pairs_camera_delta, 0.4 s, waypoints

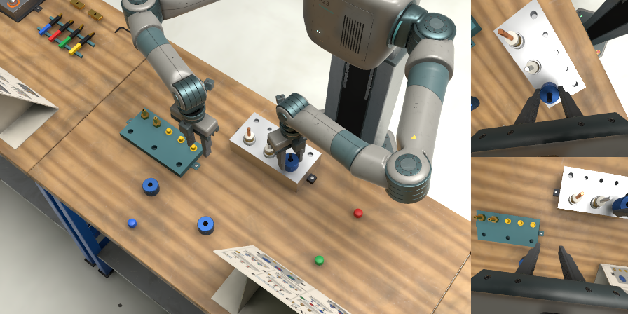R -102 -29 1804, 4 50 86, 79 52 -34, 48. L 159 11 1850, 4 50 86, 88 -42 20, 46. Base. Camera 1701, -4 -50 -86

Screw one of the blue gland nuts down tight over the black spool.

R: position x=+0 y=+0 z=-1 rotation rx=+0.1 ry=-0.1 rz=+0.0 | L: position x=+0 y=+0 z=+0 rotation rx=+2.9 ry=+30.9 rz=+52.2 grip=-6 | base forward=+0 left=+0 turn_left=+0.0
